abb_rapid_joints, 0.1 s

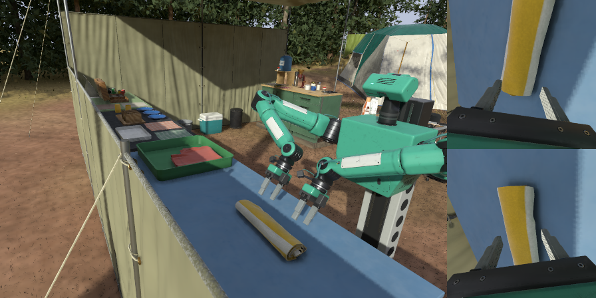R joints 116 35 -121 121 -115 64 4, 586 -138 100, 54 -1 -84, -84 0 -54, 69. L joints 115 23 -119 115 67 -66 9, 591 59 101, 55 1 -83, -83 1 -55, 69. Torso joints 504. Base. Camera 1278 626 670, -49 -80 -34, -86 51 3
T_ROB_R: MoveAbsJ [115.9,34.8,-121.3,120.8,-115.2,64.1,3.9], vmax, fine, tool0;
T_ROB_R: g_MoveTo 69.3;
T_ROB_L: MoveAbsJ [114.9,22.8,-119.0,115.4,67.1,-65.7,9.1], vmax, fine, tool0;
T_ROB_L: g_MoveTo 69.2;
Set_torso [504.5];
Set_base [0.0,0.0,0.0];

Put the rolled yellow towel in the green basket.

T_ROB_R: MoveAbsJ [116.0,34.6,-120.0,115.2,-102.1,63.4,-6.5], vmax, fine, tool0;
T_ROB_R: g_MoveTo 81.3;
T_ROB_L: MoveAbsJ [114.8,22.4,-117.9,109.7,79.1,-64.6,-0.8], vmax, fine, tool0;
T_ROB_L: g_MoveTo 81.2;
Set_base [-0.2,0.2,0.0];
